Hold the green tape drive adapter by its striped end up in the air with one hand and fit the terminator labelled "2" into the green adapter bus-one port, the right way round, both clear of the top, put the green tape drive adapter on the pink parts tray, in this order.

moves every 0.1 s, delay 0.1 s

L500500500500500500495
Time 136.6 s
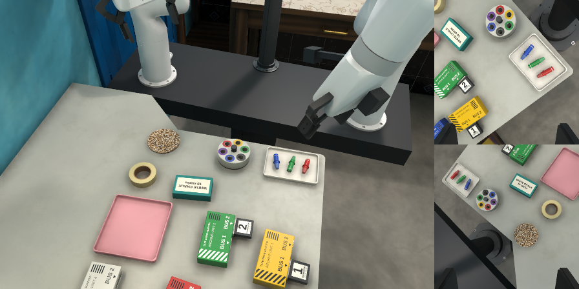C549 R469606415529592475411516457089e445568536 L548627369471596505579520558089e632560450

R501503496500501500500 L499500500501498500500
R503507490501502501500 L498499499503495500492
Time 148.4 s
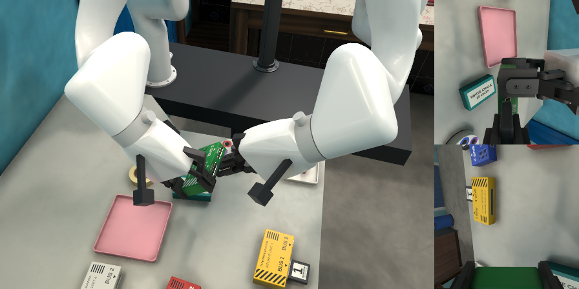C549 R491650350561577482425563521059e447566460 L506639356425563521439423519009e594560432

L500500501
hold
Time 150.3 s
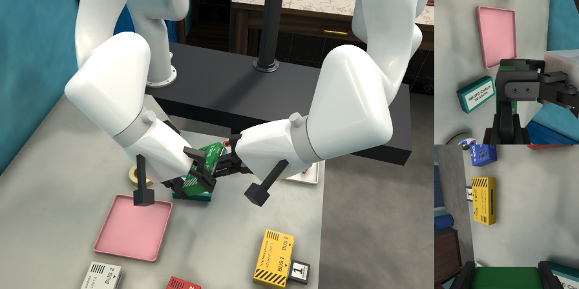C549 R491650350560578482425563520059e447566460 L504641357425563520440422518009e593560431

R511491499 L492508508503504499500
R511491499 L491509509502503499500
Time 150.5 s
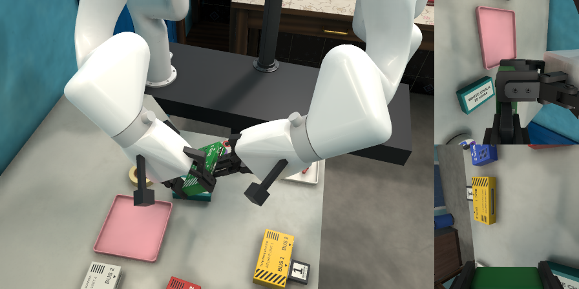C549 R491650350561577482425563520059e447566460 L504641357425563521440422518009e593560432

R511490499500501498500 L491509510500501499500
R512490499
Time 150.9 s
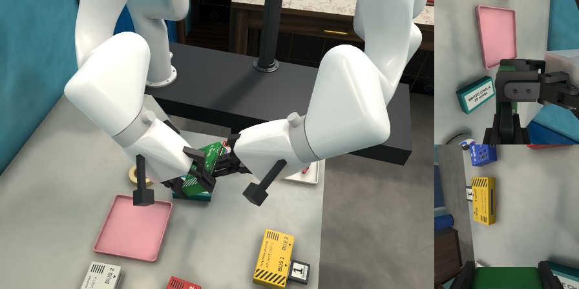C549 R491650350561577482425563521059e447566460 L504641357425563520440423519009e593560432

hold
L491509511500501500500
R513489499 L490510512500500500500
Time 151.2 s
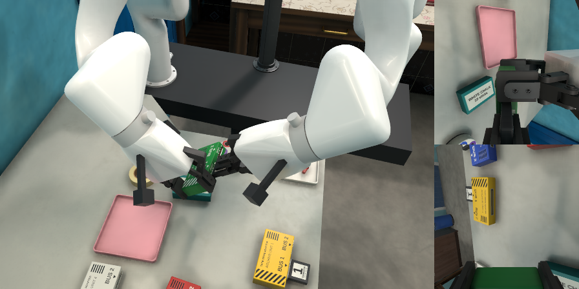C549 R491650350561577482425563521059e447566460 L504641357425563520440423519009e593560432

R514489499 L489510512501501499500
L490510511
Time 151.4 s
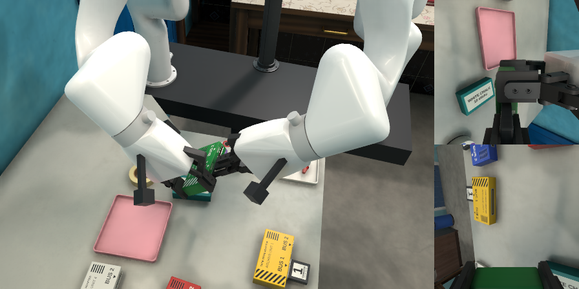C549 R491650350561577482425563520059e447566460 L504641357425563519440422518009e593560432

R514489498 L490510510502503499500
hold
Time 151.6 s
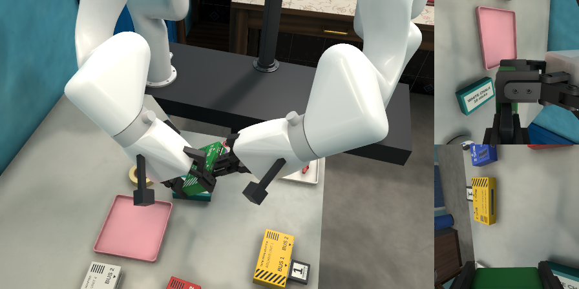C549 R491650350561577482425563521059e447566460 L503641357425563519440422518009e593560432

hold
hold
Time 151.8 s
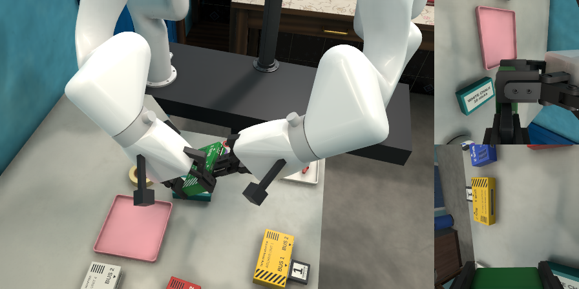C549 R491650350560578482425563521059e447566460 L504641357425563519440422518009e593560432

R511491499 L492508509
R508493500500500498500 L494506507501502499500
R504496500500500499500 L497503504
R501499501 L499501501501501500500
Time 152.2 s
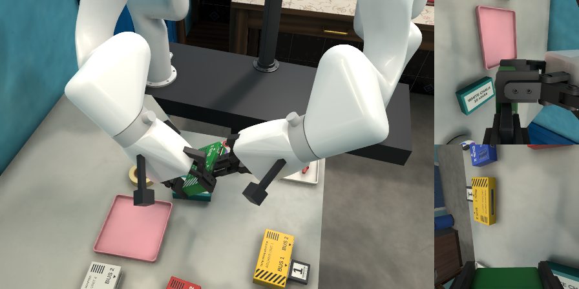C549 R491650350561577482426563521059e447566460 L504641357425563520439423519009e593560432

R499501500500499500500 L501500499
R497502501 L501499498
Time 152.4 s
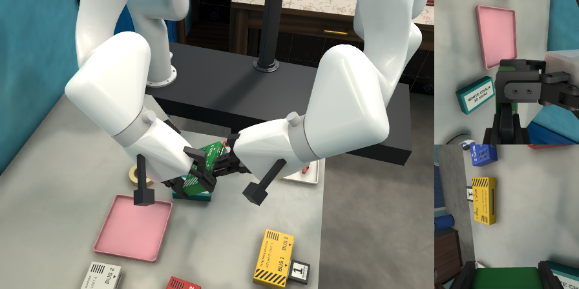C549 R491650350561577482426563521059e447566460 L504641357425563520440422518009e593560432

R496502500
hold
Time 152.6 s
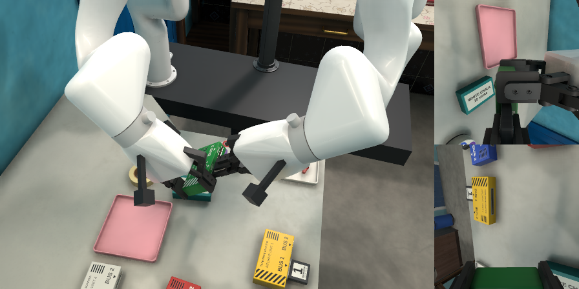C549 R491650350561577482426564521059e447566460 L503641357425563521440422518009e592560432

hold
hold
L502498498500500500511
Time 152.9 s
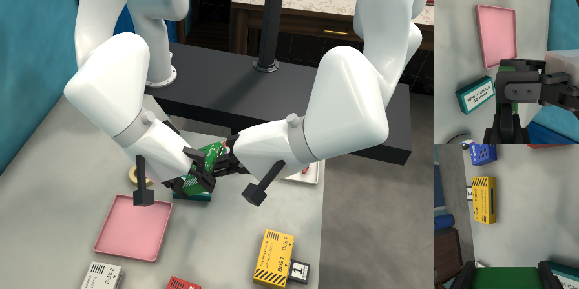C549 R491650350561577482426564521059e447566460 L503641357425563521440422518009e592560432

hold
hold
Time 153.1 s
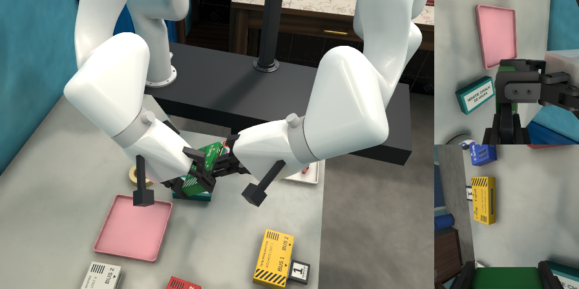C549 R490650350561577482425563520059e447566460 L504641357425563520440422518019e593560432

R501499501500500500500
L500500501
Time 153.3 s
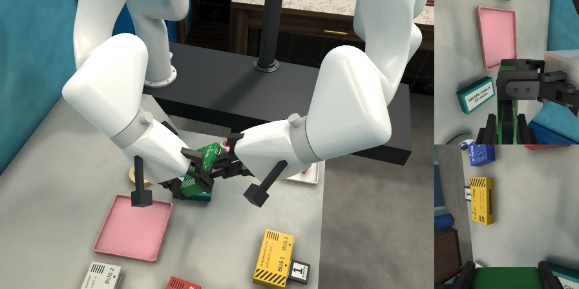C549 R490650350561577482425563520059e447566460 L504641356425563520440422518020e592560432

hold
R500500500
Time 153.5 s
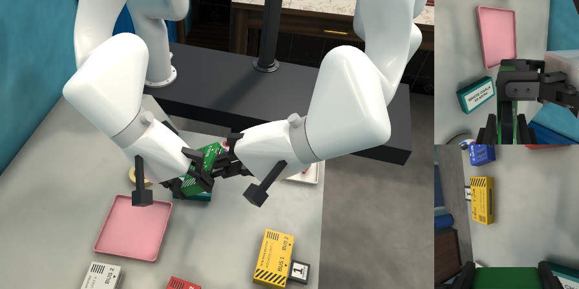C549 R490650350561577482425563520059e447566460 L504641357425563521440422518020e593560432

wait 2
L507494498
L515487496
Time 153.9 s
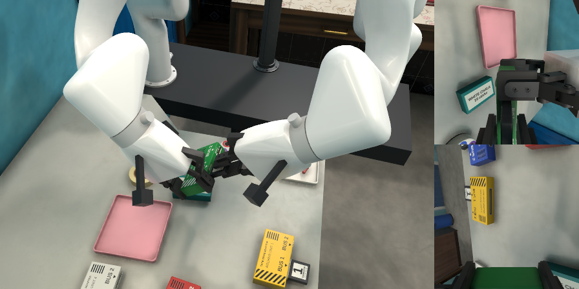C549 R490650350561577482425563520059e447566460 L504641357425563521440422518020e593560432

L525479492
R499500499 L530476491500500500510
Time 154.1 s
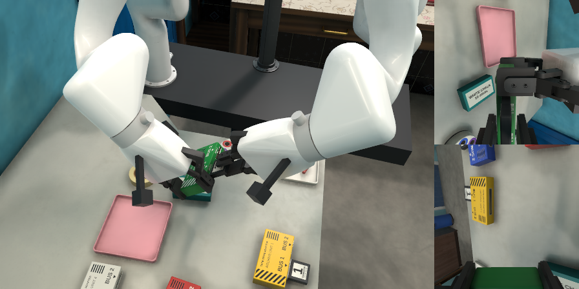C549 R490650350561577482425563520059e447566460 L508638356425563520440422518020e596559433

R492502497501500503500 L532473491
R484504494502499507500 L531474491500500500527
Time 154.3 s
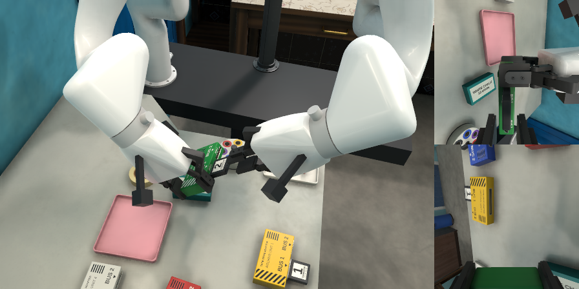C549 R490650350561577482425563520059e447566460 L512634355425563520440422518024e598558433

R472507490503498511500 L524479494
R465510487504498513500 L516486496500501499532
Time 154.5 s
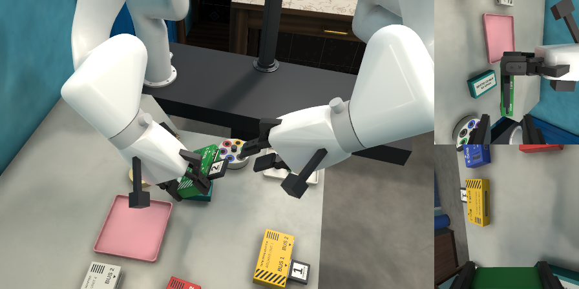C549 R487651349557580483423560520059e447566459 L518629353425563520440422518039e602558435

R458512485505498516500 L508492497
R456512484505498518500 L503497499500500500530
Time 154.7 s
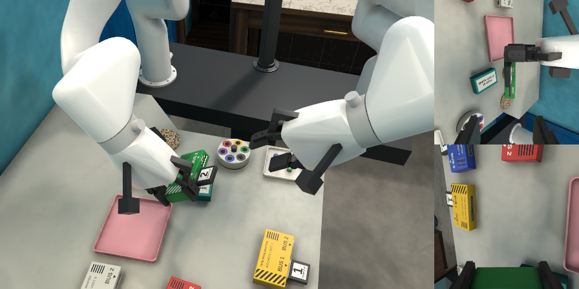C549 R481653347551585485417553520059e446568457 L522626352425563520440422518059e604557435

R454512483505498519500
R453514483505498519500
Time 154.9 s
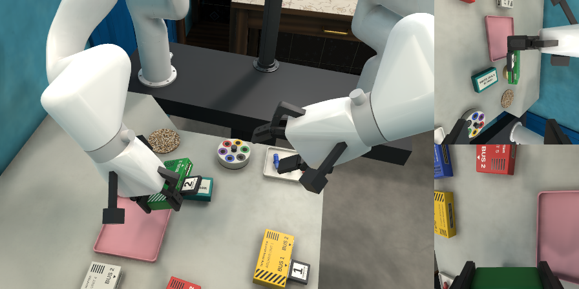C549 R470656343538592490410539521059e446572451 L523625352425563520439423518086e605557436

R457517485505497518500
R463520487505497518500 L500500500
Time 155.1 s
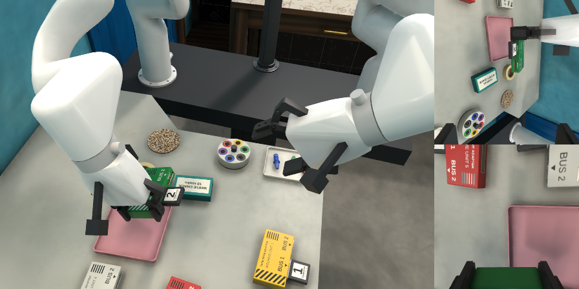C549 R463658340529595493407530521059e446574449 L523625352425563520440422518089e605557436

R475526491505498517500
R485530495504498515500
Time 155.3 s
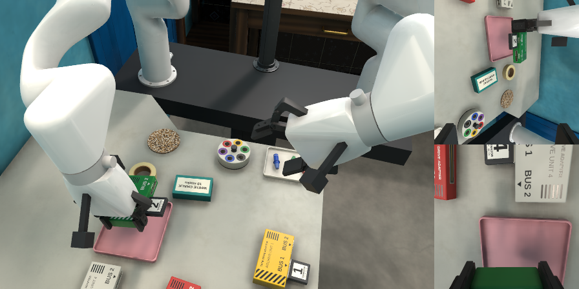C549 R454663337515599497403515519059e447580442 L523625352425563520440422518089e605557435

R494527498503498511500
R498520499502499507500
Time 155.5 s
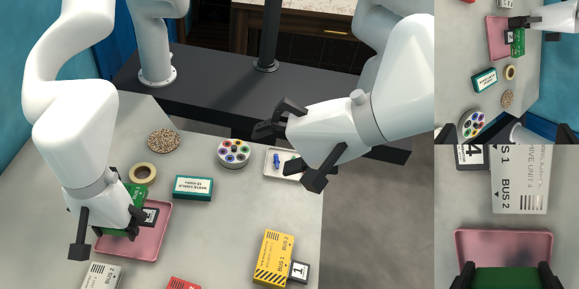C549 R452669337505600500402505518059e449583440 L523625351425563520440422518089e605557435

R500510499501500504500
hold
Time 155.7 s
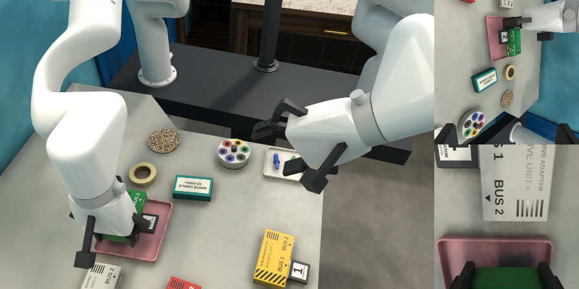C549 R451672336502600501402502518059e450583439 L523625351425563520440422518089e605557435

R501501501
hold
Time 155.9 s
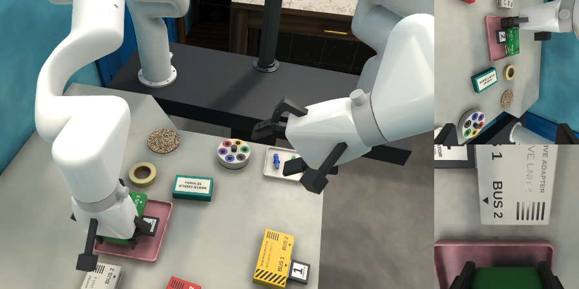C549 R451673336500600501402500518059e450584439 L523625351425563520440422518089e605557435

hold
R501503500
